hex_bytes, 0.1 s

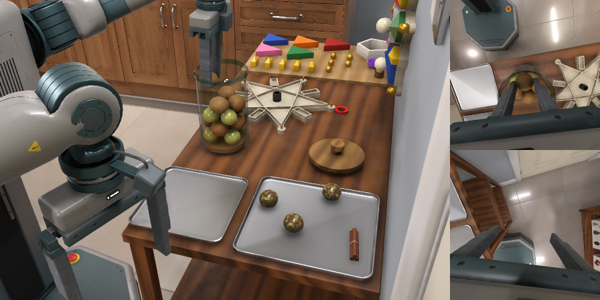R -159 470 402, 0 100 0, -67 0 -74, 128. L -55 453 971, -7 100 2, 36 0 93, 42. Base. Camera 636, -3 56 83, 100 5 0

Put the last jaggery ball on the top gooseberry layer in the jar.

8008008008008008000007FB7FA827800800800B03800800800
